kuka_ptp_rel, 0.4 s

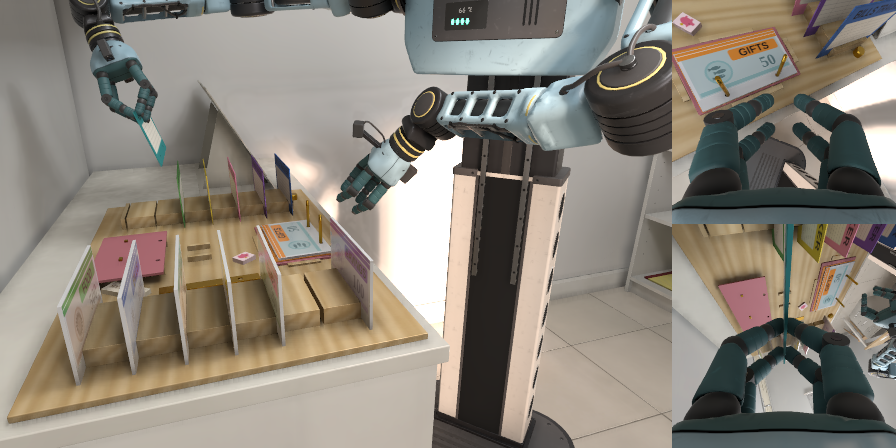R joints 59 93 -66 66 -55 95 17, 358 -563 1041, 7 52 -85, -72 61 32, 0, tips 19 -4 129, 19 6 131, -19 6 131, -19 -5 131. L joints 54 0 -112 111 -162 51 -23, 174 -219 886, 6 -70 -71, -91 -34 25, 19, tips 19 18 131, 19 -18 131, -19 -18 131, -19 18 131. Torso joints 767. Base. Camera 894 213 1140, -79 -51 -34, -54 84 -2

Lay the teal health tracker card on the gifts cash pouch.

R: PTP_REL {A1 -4.43, A2 -3.33, A3 -2.68, A4 5.30, A5 8.08, A6 2.02, A7 9.71}
L: PTP_REL {A1 -0.02, A2 0.00, A3 -0.01, A4 0.03, A5 -0.05, A6 0.04, A7 0.02}
L: GRIP(19.9)
